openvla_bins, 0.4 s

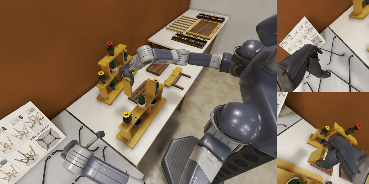R -66 -62 800, 2 67 74, -81 -42 40, 35, tips 15 13 124, 16 80 126, 7 45 62, -10 42 56, -22 41 51. L -257 283 630, 2 67 74, 79 44 -42, 52, tips 15 -1 124, 15 -92 125, 6 -44 74, -10 -40 66, -22 -39 60. Base. Camera 846, -2 -67 -74

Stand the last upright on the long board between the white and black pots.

139 160 61 128 127 126 53 128 128 128 128 128 128 128 128 128 128 128 128 128 128 128 128 128 128 128 128 128 138 128 128 128 128 128 128 128 128 128 128 128 128 128 128 128 128 128 128
